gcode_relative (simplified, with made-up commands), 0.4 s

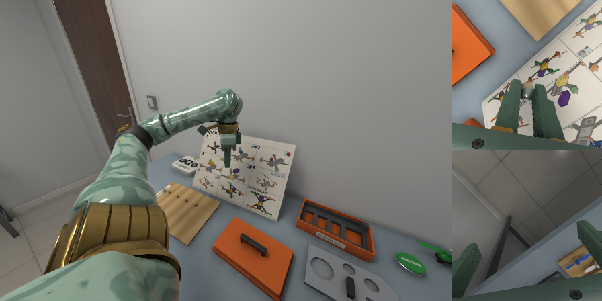R 398 -379 137, 0 0 -100, 0 100 0, 110. L 400 487 218, 0 -1 -100, 44 90 -1, 14. Base. Head 60 26. Camera 156 80 502, 45 78 -44, 86 -50 0

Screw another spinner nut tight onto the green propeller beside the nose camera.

T2 G91 G1 X0.0 Y0.0 Z0.0 A0.0 B0.0 C0.0 S0.0
M100 (base) 38.8 -24.0 -11.9
